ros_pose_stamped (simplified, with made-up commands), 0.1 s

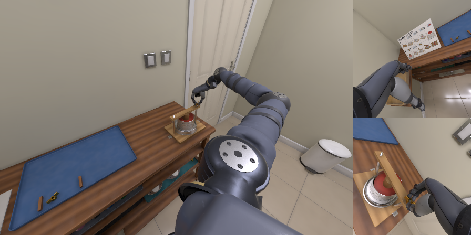R 327 -714 1029, 0 0 -100, 99 16 0, 10, tips 14 33 124, 23 58 125, 6 57 126, -10 43 56, -22 42 51. L 310 461 1235, 0 0 -100, -100 0 0, 96, tips 15 12 123, 21 -106 124, 4 -106 125, -13 -107 122, -28 -104 102. Base. Head -59 39. Camera 95 -73 1440, 41 -67 -63, -85 -52 0
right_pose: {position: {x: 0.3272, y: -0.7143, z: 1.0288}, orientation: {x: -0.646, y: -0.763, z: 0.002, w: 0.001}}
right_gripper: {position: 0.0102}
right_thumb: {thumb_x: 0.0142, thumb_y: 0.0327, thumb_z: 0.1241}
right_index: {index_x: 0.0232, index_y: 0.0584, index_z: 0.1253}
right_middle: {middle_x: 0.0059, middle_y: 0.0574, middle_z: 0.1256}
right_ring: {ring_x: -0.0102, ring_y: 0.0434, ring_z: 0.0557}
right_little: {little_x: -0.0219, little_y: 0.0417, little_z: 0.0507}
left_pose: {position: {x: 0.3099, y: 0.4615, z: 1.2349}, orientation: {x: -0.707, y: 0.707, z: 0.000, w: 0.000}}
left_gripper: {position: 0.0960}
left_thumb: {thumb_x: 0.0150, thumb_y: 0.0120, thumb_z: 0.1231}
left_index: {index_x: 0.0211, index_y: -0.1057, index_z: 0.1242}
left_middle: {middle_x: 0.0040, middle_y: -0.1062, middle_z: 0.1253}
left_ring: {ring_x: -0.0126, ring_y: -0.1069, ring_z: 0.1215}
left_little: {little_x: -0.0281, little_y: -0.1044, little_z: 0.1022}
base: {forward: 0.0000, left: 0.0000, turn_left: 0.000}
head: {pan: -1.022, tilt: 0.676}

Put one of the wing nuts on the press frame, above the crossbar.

right_pose: {position: {x: 0.3274, y: -0.7148, z: 1.0280}, orientation: {x: -0.646, y: -0.763, z: 0.003, w: 0.002}}
right_gripper: {position: 0.0144}
right_thumb: {thumb_x: 0.0143, thumb_y: 0.0303, thumb_z: 0.1243}
right_index: {index_x: 0.0234, index_y: 0.0616, index_z: 0.1254}
right_middle: {middle_x: 0.0059, middle_y: 0.0606, middle_z: 0.1259}
right_ring: {ring_x: -0.0103, ring_y: 0.0431, ring_z: 0.0556}
right_little: {little_x: -0.0214, little_y: 0.0414, little_z: 0.0510}
left_pose: {position: {x: 0.3101, y: 0.4611, z: 1.2350}, orientation: {x: -0.707, y: 0.707, z: 0.000, w: 0.001}}
